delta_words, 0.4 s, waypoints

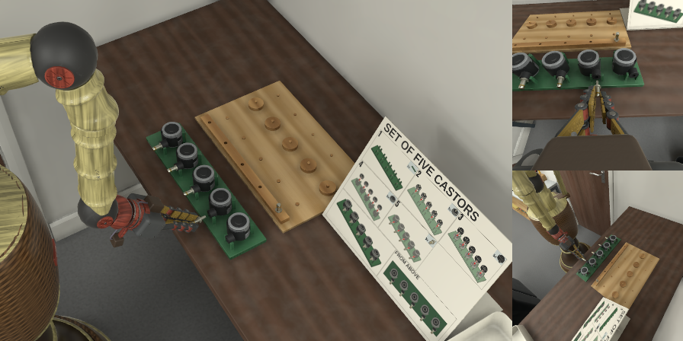R -166 1451 1044, 60 71 37, 53 0 -85, 9. Base. Camera 1491, 0 77 64, 100 1 0

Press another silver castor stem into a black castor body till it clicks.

R right 5 up 2 away 4 tipaway 0 close 9 B500500500
